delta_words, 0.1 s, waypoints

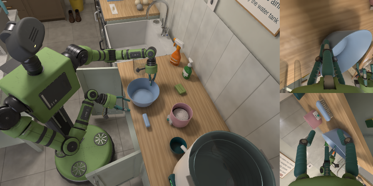R -38 951 565, 85 52 1, -52 85 -5, 67. L 127 1007 794, 8 90 -43, 51 -40 -76, 7. Camera 1969, 4 82 58, 100 -4 0

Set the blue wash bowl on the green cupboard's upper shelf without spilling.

R right 0 L left 20 near 36 ccw 2 close 7
